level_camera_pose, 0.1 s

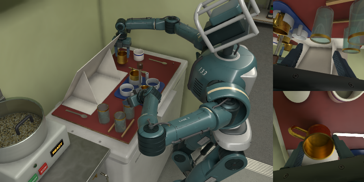R -96 917 1491, 0 100 1, 97 0 -25, 64. L -28 860 991, -43 65 63, -83 0 -56, 72. Base. Camera 1007, 0 63 78, 100 1 0
R476729623500600501597500475064 L493715498457565563417500444072 B500500500

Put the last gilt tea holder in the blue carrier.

R486723621500600500592501461059
